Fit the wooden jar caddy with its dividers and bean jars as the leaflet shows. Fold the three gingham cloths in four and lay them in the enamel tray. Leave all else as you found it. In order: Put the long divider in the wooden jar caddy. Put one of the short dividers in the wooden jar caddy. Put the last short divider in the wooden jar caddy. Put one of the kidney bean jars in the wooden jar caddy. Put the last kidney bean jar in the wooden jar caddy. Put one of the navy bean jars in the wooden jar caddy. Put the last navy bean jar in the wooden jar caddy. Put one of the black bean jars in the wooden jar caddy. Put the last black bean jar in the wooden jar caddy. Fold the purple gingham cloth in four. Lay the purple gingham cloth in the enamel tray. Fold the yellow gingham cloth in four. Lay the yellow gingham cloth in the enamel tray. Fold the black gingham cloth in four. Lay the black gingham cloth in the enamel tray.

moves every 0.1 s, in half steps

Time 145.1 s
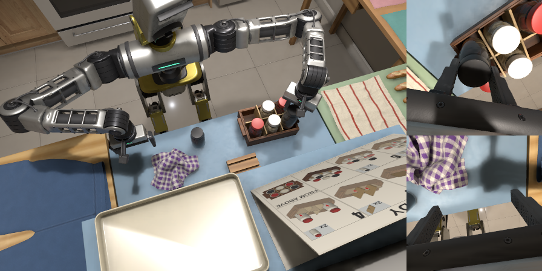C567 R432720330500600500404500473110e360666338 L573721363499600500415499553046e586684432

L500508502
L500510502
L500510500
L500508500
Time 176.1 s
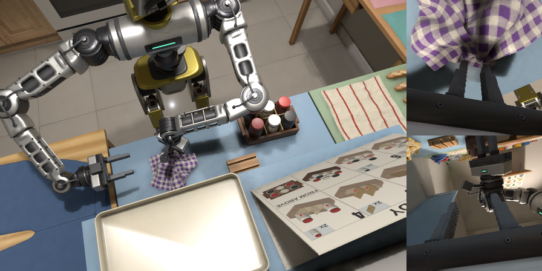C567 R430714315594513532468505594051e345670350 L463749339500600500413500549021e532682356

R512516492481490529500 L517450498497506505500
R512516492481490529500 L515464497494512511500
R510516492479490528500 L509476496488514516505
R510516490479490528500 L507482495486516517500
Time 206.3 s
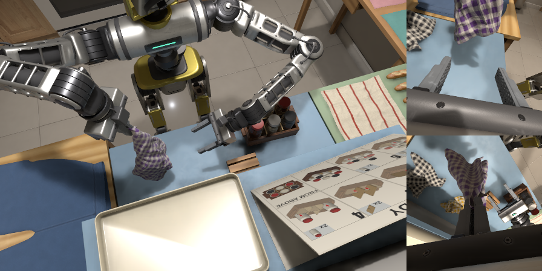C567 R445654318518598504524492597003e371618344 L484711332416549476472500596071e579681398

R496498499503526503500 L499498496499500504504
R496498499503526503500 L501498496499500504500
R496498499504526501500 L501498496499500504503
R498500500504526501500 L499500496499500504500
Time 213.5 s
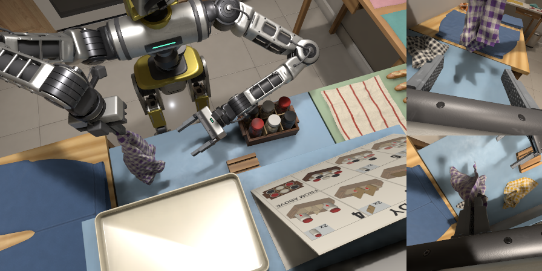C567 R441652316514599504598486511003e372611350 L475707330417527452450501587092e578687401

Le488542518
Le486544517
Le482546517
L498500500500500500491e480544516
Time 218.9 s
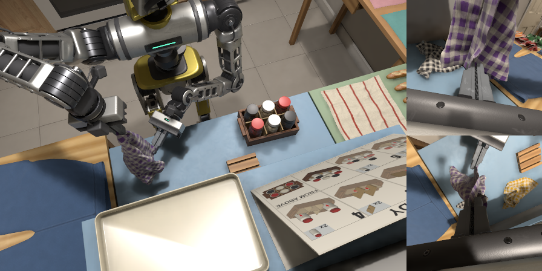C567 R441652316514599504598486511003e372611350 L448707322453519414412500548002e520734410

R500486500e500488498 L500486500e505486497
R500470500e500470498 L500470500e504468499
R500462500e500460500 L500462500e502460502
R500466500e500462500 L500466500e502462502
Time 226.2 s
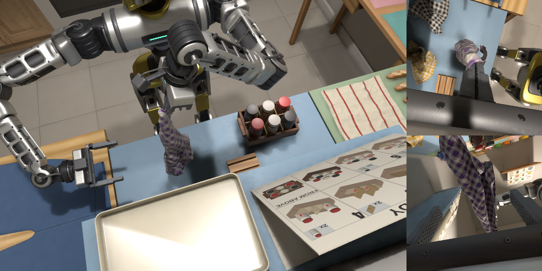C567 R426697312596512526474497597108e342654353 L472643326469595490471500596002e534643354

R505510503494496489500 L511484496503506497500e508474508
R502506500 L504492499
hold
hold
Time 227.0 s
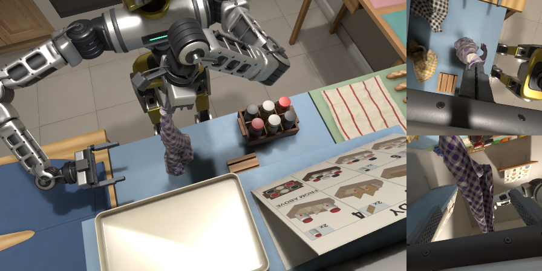C567 R426698313596509527473500596108e344655351 L472642326470595492472500596002e535639355

hold
hold
hold
hold
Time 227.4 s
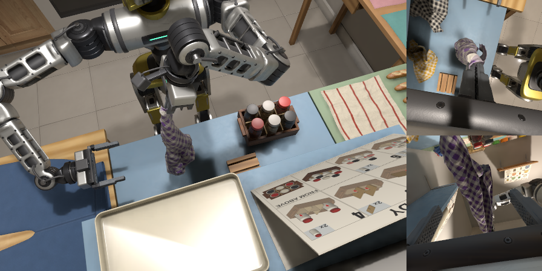C567 R426698313596509527473500596108e344655351 L472642326470595492472500596002e535639355

hold
hold
hold
hold
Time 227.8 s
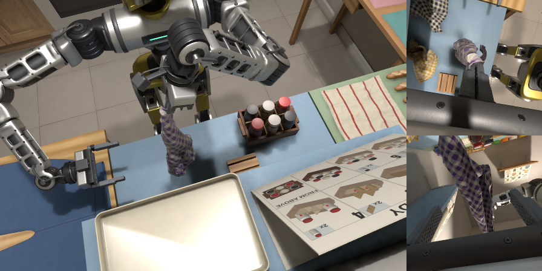C567 R426698313596509527473500596108e344655351 L472642326470595492472500596002e535639355

hold
hold
hold
hold
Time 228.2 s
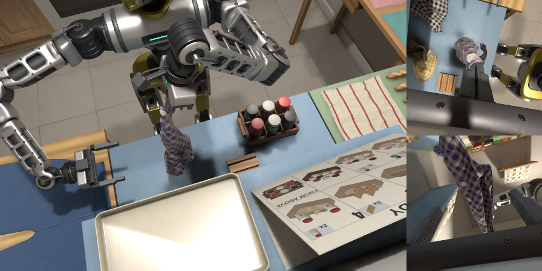C567 R426698313596509527473500596108e344655351 L472642326470595492472500596002e535639355

hold
hold
hold
hold
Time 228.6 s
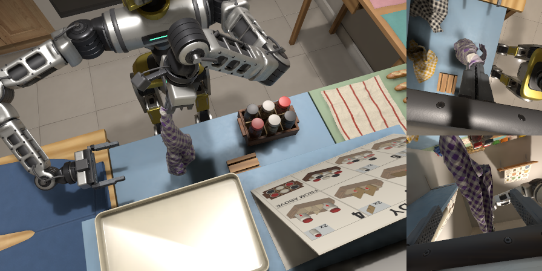C567 R426698313596509527473500596108e344655351 L472642326470595492472500596002e535639355

hold
hold
hold
hold
hold
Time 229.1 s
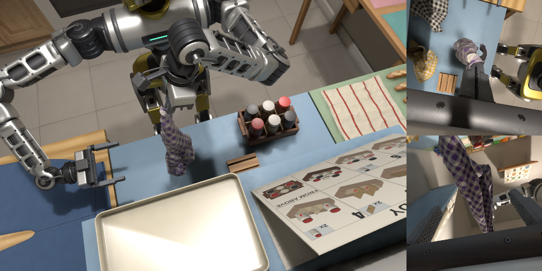C567 R426698313596509527473500596108e344655351 L472642326470595492472500596002e535639355

hold
hold
hold
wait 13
R507500506500498500496
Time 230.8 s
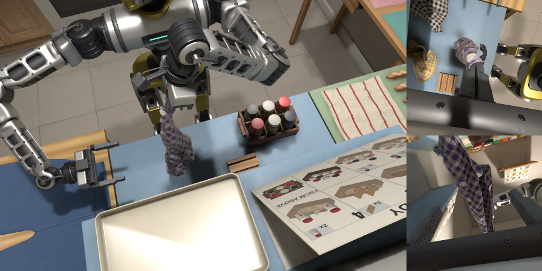C567 R427698313596509527473500596108e344655351 L472642326470595492472500596002e535639355

R518500510500494500483
R530498515500490500500
R537496518498488500484
R542496522498486500500
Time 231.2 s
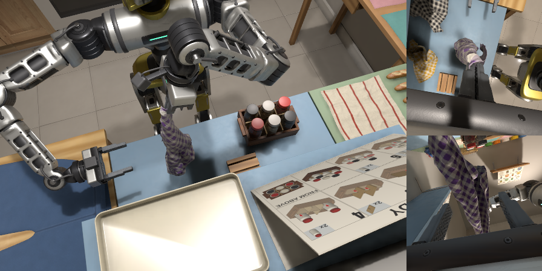C567 R434697316593509535465500594075e346655348 L472642326470595492472500596002e535639355

R546498524500484500484
R548498525500484500500
R548496525500486500487
R544496524500486500500
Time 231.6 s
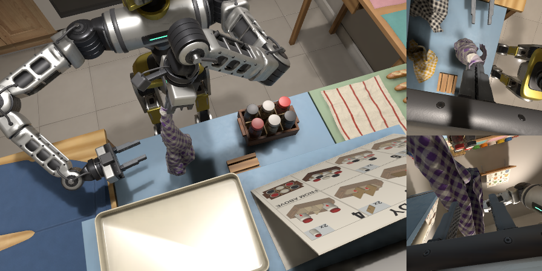C567 R444697322589509546454500589046e351655342 L472642326470595492472500596002e535639355

R538498521500488500494e524494477
R530498515500490500500
R518498510500494500500
R509498504
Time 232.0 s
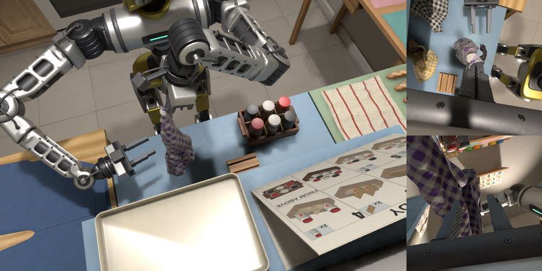C567 R450696325585509551449500586040e356655338 L472642326470595492472500596002e535639355

hold
hold
hold
R503502505500498500497
R508502510500498500493
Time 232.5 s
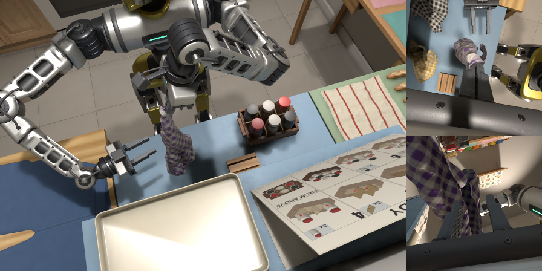C567 R451696326585509552448500585033e356655337 L472642326470595492472500596002e535639355

R515504516500500500500
R520504519
R526504520
R528504521
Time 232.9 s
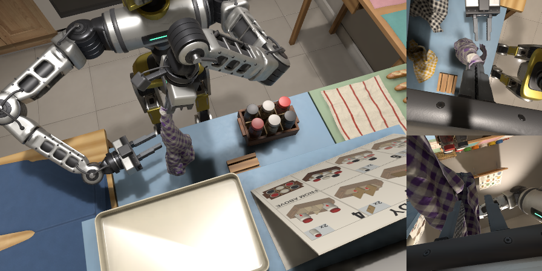C567 R456697330585509552448500586033e357656337 L472642326470595492472500596002e535639355

R529504519
R525504516
R520502511
R513500507
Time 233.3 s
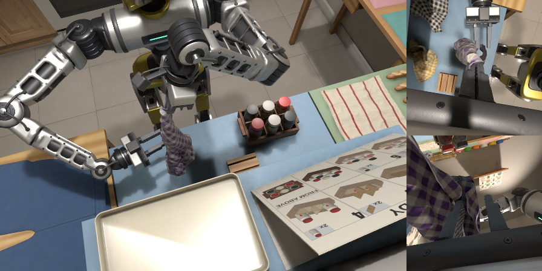C567 R461698333585509552448500585033e359657335 L472642326470595492472500596002e535639355

R505500503e505492495
R502502502e502496498
Re500500500
hold
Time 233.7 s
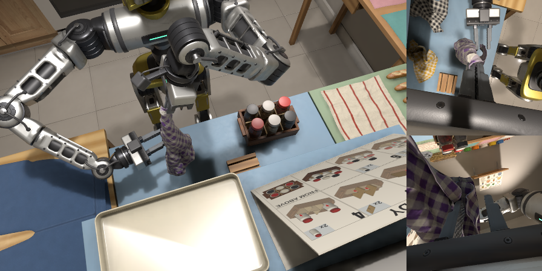C567 R461698333585509551448501586033e360656334 L472642326470595492472500596002e535639355

hold
L500498500
R500498500500500500482
R500500498
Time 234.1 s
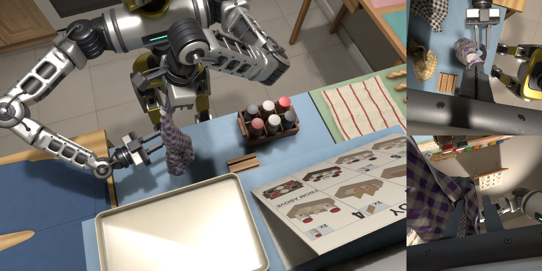C567 R461698333585509551448500586015e360656334 L472642326470595492472500596002e535639355

R501500496500500500474
R503500497
R503500497
hold
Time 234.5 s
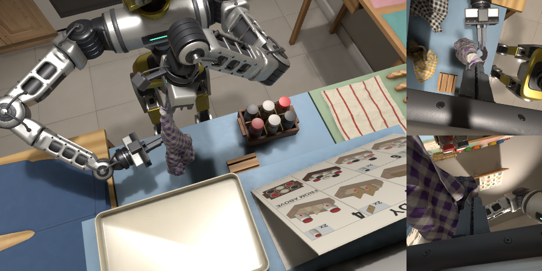C567 R462698332585509551448500586002e360656334 L472642326470595492472500596002e535639355

hold
hold
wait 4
R497498497497502503500 L502500500
R491496496496502507500 L505502503498500498500e513488507
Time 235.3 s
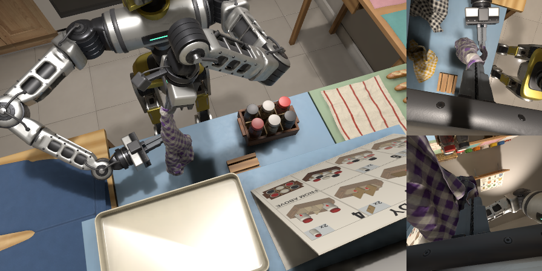C567 R461698332586511551449500586002e360656334 L473642326470595492472500596002e535639355

R484494497493504513500 L509502506497500495500e518482510
R480492496490506516500 L513502507497500495500e518486510
R477488495488506518500 L513504507499500496500e515492507
R473488492487506522500e469478528 L515506507497500493500e513492507
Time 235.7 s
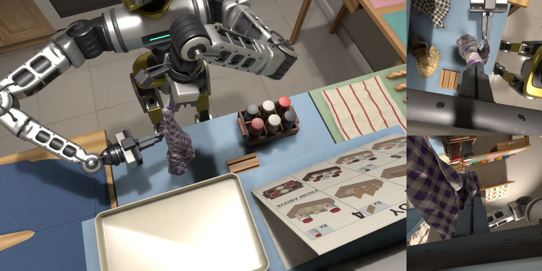C567 R456695331585526546453501588002e355650338 L475643327474596490472503596002e539636357

R473488492487506522500 L515506507497500493500e516488510
R473488494487506522500e473482529 L513506507497500493500e518486512
R475486492487506522500e475486529 L512508509497500493500e514490509
R475486490487506522500 L512510509497498493500e514492509
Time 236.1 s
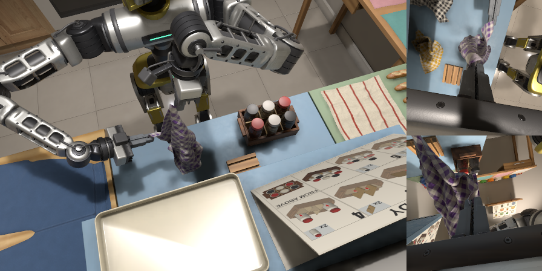C567 R450693329581544538457502590002e349646345 L478645329479597487472506596002e543634359

R475486492487506522500 L511512506497498493500e516490512
R477488495487506522500e482494525 L511512506497500493500e518490512
R477488493487508522500 L510514508497500493500e518492512
R477488491487508522500 L508516508497500495500e514494509
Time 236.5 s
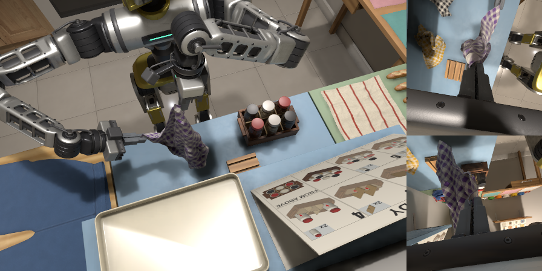C567 R445690328574561528461505592002e345644350 L481648331484598485472510595002e546632362

R479488493487506522500 L510518508497500495500e514496509
R479488493487506522500 L511518506497500493500e510494508
R479488493487506522500e494500511 L509518506497500493500e510492508
R479488493487506522500e494500509 L507520508497500493500e512490511
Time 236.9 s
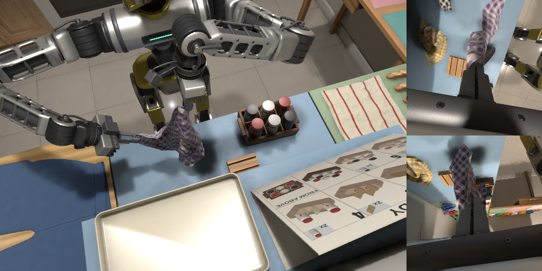C567 R440687326564575518465508593002e343642353 L483652332489598483472513595002e549631364

R479490493487508520500e496490507 L507522508497498493500e510492510
R481488492485508519500 L507524508497498493500e510494508
R481488494487506522500 L505526507497500495500e510486512
R481490494487506522500 L505526507497500495500e511484515
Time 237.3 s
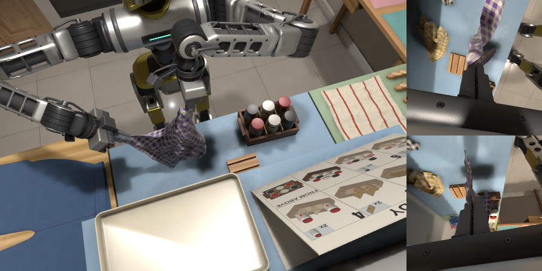C567 R436684324552585506468512594002e343639354 L484658334493598481472517595002e551628366

R483490494487506522500 L505528505497500493500e507494508
R483490492487506522500 L503528505497500493500
R483490492487506522500 L503530507497500493500
R485490495487508522500 L503532507497498493500
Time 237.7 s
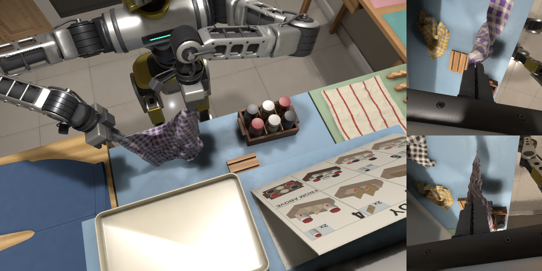C567 R432682323537593495471517594002e345634354 L485664335499598479473520594002e552628367

R485490495487508522500 L503532507497498493500
R485490495487506522500 L501534506497500495500
R487490495485506521500 L499534506497500495500
R489490495487506522500 L499534504497500493500
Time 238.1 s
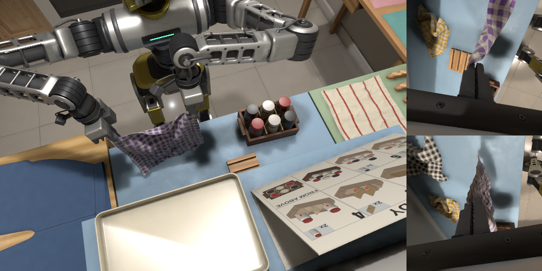C567 R429680322521596483472522594002e348629352 L485672337503597477473523593002e552631366

R489490495487506520500 L497532505497500493500
R491492496488506518500 L497530503497500495500
R493494496491504512500 L499524504499500496500
R497496497494502509500 L500514502
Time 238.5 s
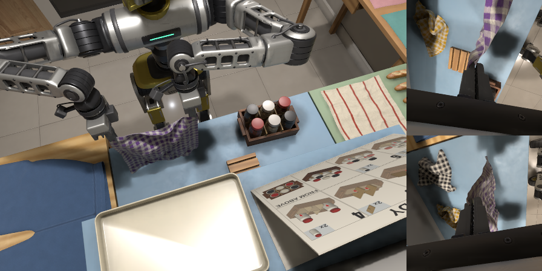C567 R427678321508597475473526593002e352624350 L485678337507597475474525593002e551633364

R498498500 L498506500
L500502500498500500500
hold
hold
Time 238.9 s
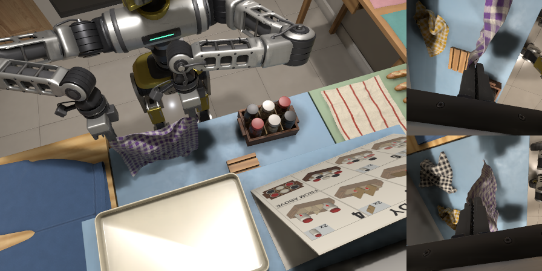C567 R427678321507597475473526593002e352623350 L484678337507596475474526593002e551633364

hold
hold
hold
hold
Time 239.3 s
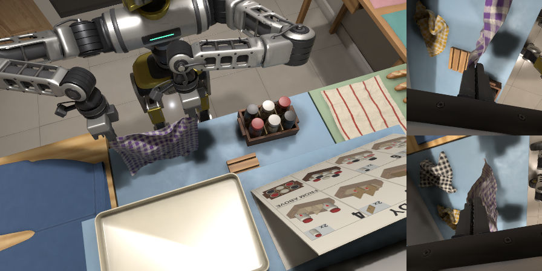C567 R427678321507597475473526593002e352623350 L484678337507597475474526593002e551633364

hold
hold
hold
hold
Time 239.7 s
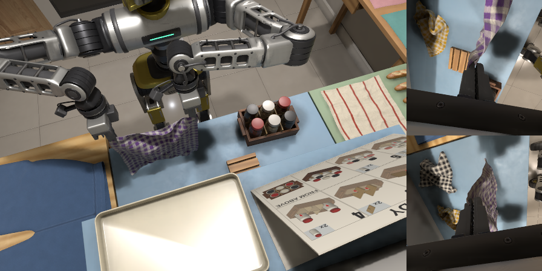C567 R427678321507597475473526593002e352623350 L484678337507596475474526593002e551633364

R500500500500502500500
hold
R500500500500500500500
hold
hold
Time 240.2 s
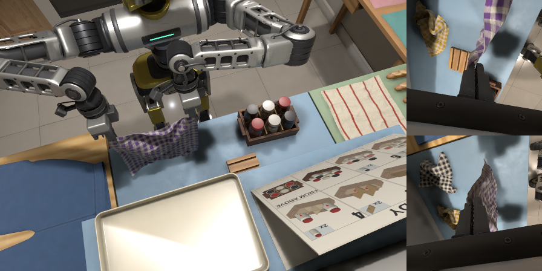C567 R427678321507597475473526593002e353623350 L484678337507596475474526593002e551633364

hold
hold
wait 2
R498504502 L499504504
R497510505 L500510508
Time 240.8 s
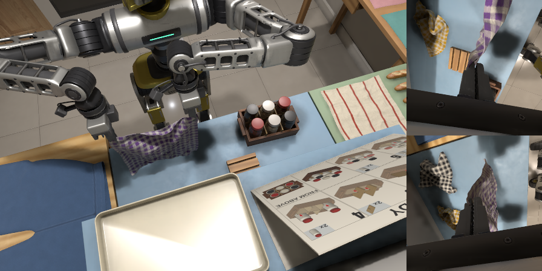C567 R427678321507597475473526593002e352623350 L484679338507596475474526593002e551633364

R494518511 L500516510500498500500
R491522512 L501522515
R492526510e493508505 L501528515
R494530507e493508503 L502530511
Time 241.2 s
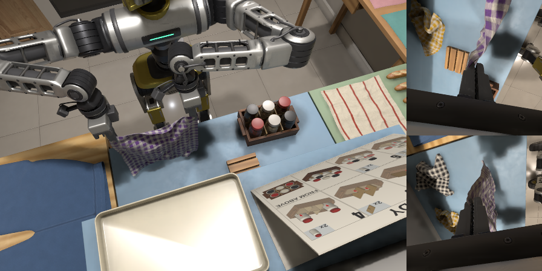C567 R425683323507597475473526593002e351625351 L484683340507596475473526593002e552635364

R496532501e497510497 L503532503
R497534493 L505532495
R501532488 L506532489
R504530482e502524484 L508530483
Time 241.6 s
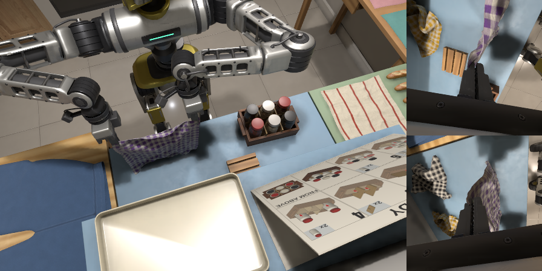C567 R425691322507597475473526593002e351627349 L486690340507597475473526593002e553639364

R505526479498500500500 L507526479498500500500
R505524477 L507524477
R507524477496500499500 L507524477496500499500e502506500
R508524475 L508524475
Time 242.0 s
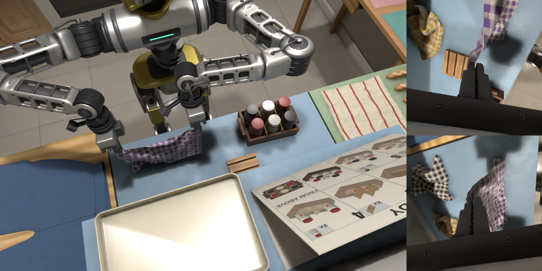C567 R426696317507596474473527592002e352631346 L487696335508596474473528592002e554642364

R506524475 L508522475
R508524475498500500500 L508524475498500500500
R507522477496500499500 L507524477496500499500
R507522477e503522486 L507522477
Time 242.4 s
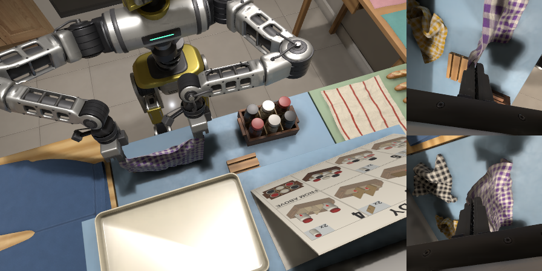C567 R427702312508596472474529592002e355632342 L489702330508596472473529592002e554645363

R508522475498500498500 L508522475498500500500
R506522473496500499500 L508524475498500500500
R508522475 L508522475496500499500
R508522475498500500500 L508522475
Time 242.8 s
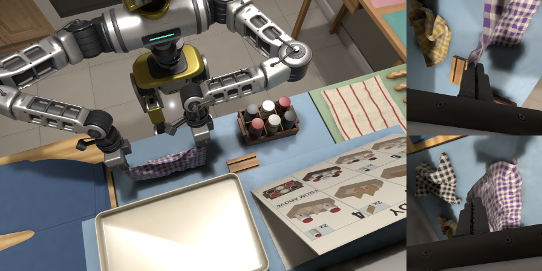C567 R429707306508595470474531591002e357635339 L490707324508595470473531591002e554648363

R508524475498500498500 L508522475498500500500
R508524475 L508522473498500500500
R508522475498500500500 L508522475498500500500
R508520475496500499500 L508522475496500499500
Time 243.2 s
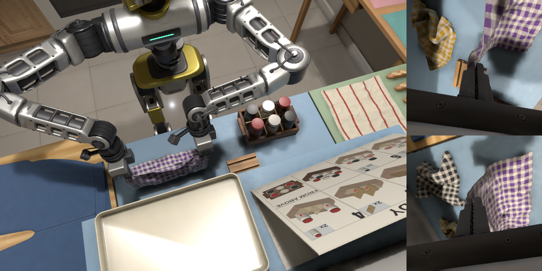C567 R431712300509595470474532591002e360637336 L492712318509595469474532591002e553651363

R508522475 L506524475
R506522475498500500500 L506522475
R508522475496500499500 L508522475498500500500
R508522475 L508522475
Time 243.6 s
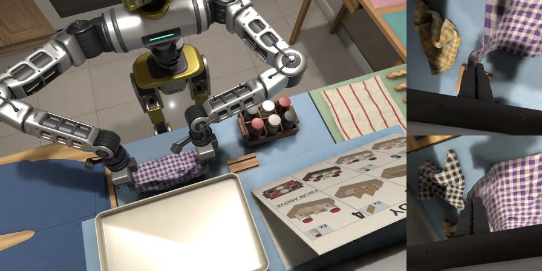C567 R432717295509594468474534590002e363639333 L494717312509594468474534590002e552654362

R508522475498500500500 L508522475496500499500
R508522475498500500500e521504486 L508522475
R508522475 L508524475498500500500
R508522475498500500500 L508522475498500500500
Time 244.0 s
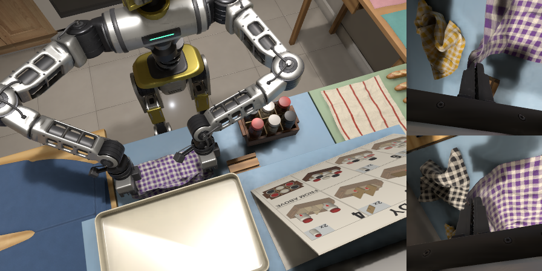C567 R434722289509594466474535590002e367641331 L495722307510594466474535590002e551657361

R506524475496500499500 L508522475
R506522475 L508522475498500500500
R507520477 L507520477496500499500
R507518479498500498500 L507518479
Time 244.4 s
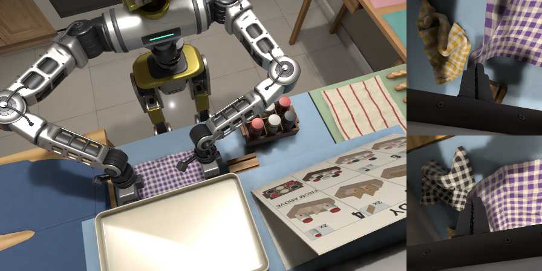C567 R435727284510593465474536590002e371644328 L497727301510593465474537589002e549660360

R505514485 L505514485
R502508490498500500500 L502510490e495500497
R501504496 Le497494497
hold
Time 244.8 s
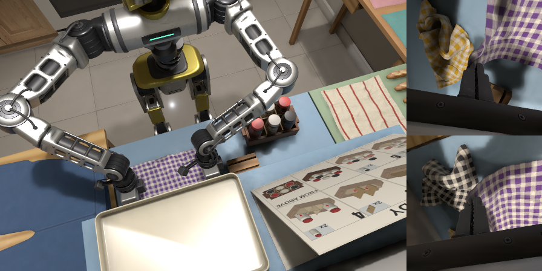C567 R436729281510593464474537589002e372645327 L498729299510593464474537589002e548660360

L500500500
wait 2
R499500506 L497500505
R495500511 L495500513
R491500521 L491500521
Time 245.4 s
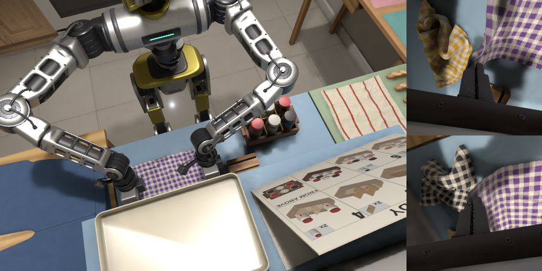C567 R436729282510593464474537589002e371645328 L497729300510593464474537589002e549660360

R488502528 L488502526498502498500
R485504531e475516513 L487504532
R486506534e475518513 L486506534
R484508533 L484508533
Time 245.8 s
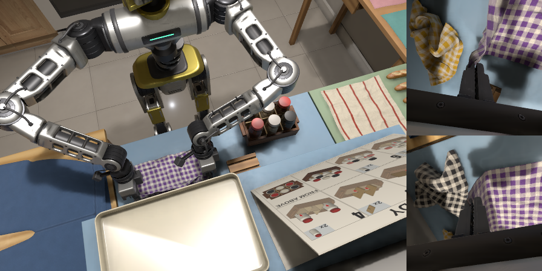C567 R433730289510593464474537589002e366647330 L494730307511592463475538589002e549661361

R484510533 L484510533
R484514533 L484514533
R487516532498500500500 L485516531
R485516531 L485518531498500500500
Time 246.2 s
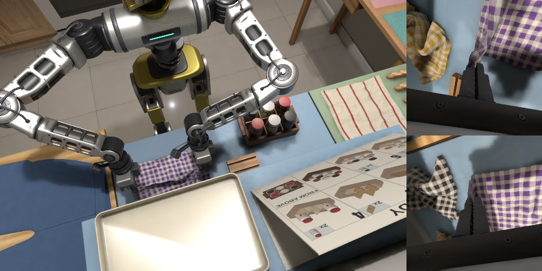C567 R430733297511592463474538589002e362649333 L491733314511592463475538589002e549663361

R485518531 L485518531
R485518531 L485518530
R487520530498500500500e480526516 L487518530e496510499
R487520530 L487520530498500500500e492514498
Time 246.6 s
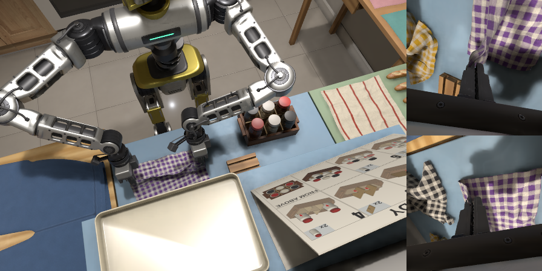C567 R426737304511592463474539589002e358653336 L488737321511592463475539589002e548665361

R485520530498500500500 L488522528e490516498
R486524528 L488524528
R488526526 L488524528498500500500
R488526526498500500500 L488526526
